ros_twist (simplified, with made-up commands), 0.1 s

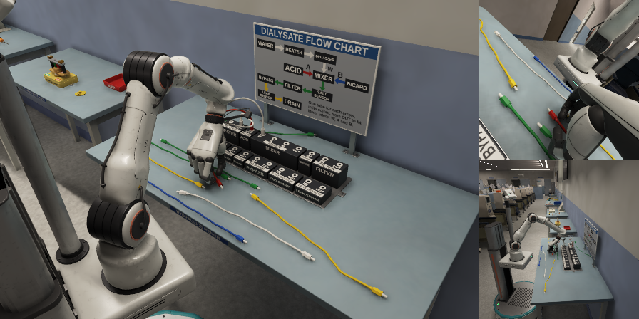R 442 210 12, 2 -5 -100, -86 -50 0, 8, tips 25 45 155, 25 89 157, 9 61 105, -14 57 94, -30 56 85. Base. Camera -60 -737 836, 44 69 -57, 82 -57 -5

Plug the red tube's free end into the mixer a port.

twist: {linear: {x: 0.000, y: 0.000, z: 0.000}, angular: {x: 0.00, y: 0.00, z: 0.00}}
gripper: {position: 0.008}
thumb: {thumb_x: 0.000, thumb_y: 0.000, thumb_z: 0.000}
index: {index_x: 0.000, index_y: 0.000, index_z: 0.000}
middle: {middle_x: 0.000, middle_y: 0.000, middle_z: 0.000}
ring: {ring_x: 0.000, ring_y: 0.000, ring_z: 0.000}
little: {little_x: 0.000, little_y: 0.000, little_z: 0.000}
cmd_vel: {linear: {x: 0.000, y: 0.000}, angular: {z: 0.00}}
